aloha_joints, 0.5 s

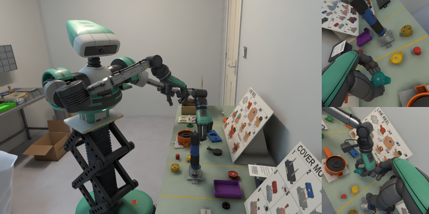R joints 103 20 -77 92 86 -68 16, 487 102 301, 0 1 -100, 52 86 1, 38, tips 15 20 124, 24 73 126, 6 74 125, -10 40 66, -21 39 60. L joints 48 52 -40 96 76 -65 -22, 550 220 94, 0 0 -100, -67 75 0, 32, tips 16 -22 124, 24 -68 126, 6 -69 125, -10 -42 57, -22 -42 51. Torso joints 240. Base. Camera 1037 -684 621, -60 73 -33, 78 62 -5
[0.846, 0.909, -0.694, 1.674, 1.320, -1.134, -0.375, 0.33, 0.016, -0.022, 0.124, 0.024, -0.068, 0.126, 0.006, -0.069, 0.125, -0.010, -0.042, 0.057, -0.022, -0.042, 0.051, 1.791, 0.345, -1.342, 1.613, 1.504, -1.194, 0.273, 0.40, 0.015, 0.020, 0.124, 0.024, 0.073, 0.126, 0.006, 0.074, 0.125, -0.010, 0.040, 0.066, -0.021, 0.039, 0.060, 0.240, 0.000, 0.000, 0.000]

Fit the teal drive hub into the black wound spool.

[0.524, 1.365, -0.577, 2.056, 1.497, -0.878, -0.288, 0.18, 0.017, -0.043, 0.119, 0.022, -0.056, 0.123, 0.006, -0.058, 0.122, -0.011, -0.042, 0.057, -0.021, -0.042, 0.051, 1.789, 0.345, -1.343, 1.612, 1.503, -1.193, 0.272, 0.40, 0.015, 0.021, 0.124, 0.024, 0.073, 0.125, 0.006, 0.074, 0.125, -0.010, 0.040, 0.066, -0.021, 0.039, 0.060, 0.241, 0.000, 0.000, 0.000]
